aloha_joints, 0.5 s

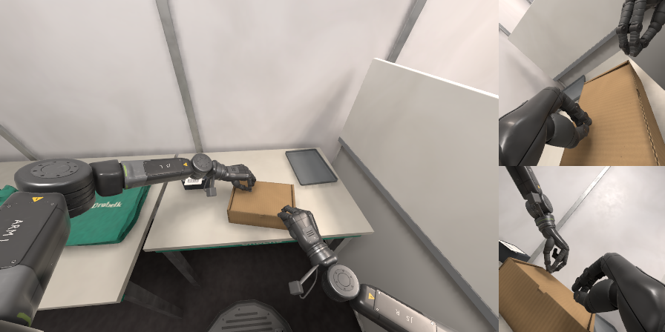R joints -14 48 -36 132 -70 -33 95, 367 -142 143, 77 26 -59, 55 20 81, 0, tips 15 41 124, 24 50 125, 6 51 125, -10 41 60, -21 40 55. L joints 85 25 -110 79 -33 23 110, 511 -36 123, 8 -32 -94, -17 93 -33, 0, tips 14 -42 123, 23 -51 126, 6 -55 124, -10 -41 59, -22 -40 53. Torso joints 346. Base. Camera 79 -8 644, 73 -6 -68, -8 -100 0
[1.487, 0.437, -1.927, 1.383, -0.580, 0.393, 1.921, 0.00, 0.014, -0.042, 0.123, 0.023, -0.051, 0.126, 0.006, -0.055, 0.124, -0.010, -0.041, 0.059, -0.022, -0.040, 0.053, -0.236, 0.845, -0.634, 2.296, -1.216, -0.581, 1.665, 0.00, 0.015, 0.041, 0.124, 0.024, 0.050, 0.125, 0.006, 0.051, 0.125, -0.010, 0.041, 0.060, -0.021, 0.040, 0.055, 0.346, 0.000, 0.000, 0.000]

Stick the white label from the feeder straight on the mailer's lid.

[1.483, 0.684, -2.000, 1.709, -0.616, -0.131, 1.938, 0.23, 0.015, -0.028, 0.124, 0.024, -0.065, 0.126, 0.006, -0.065, 0.125, -0.010, -0.040, 0.064, -0.021, -0.039, 0.059, 0.439, 1.104, -0.961, 2.145, -0.234, -0.362, 1.230, 0.00, 0.015, 0.045, 0.123, 0.023, 0.048, 0.125, 0.006, 0.050, 0.125, -0.010, 0.041, 0.060, -0.021, 0.040, 0.054, 0.347, 0.000, 0.000, 0.000]
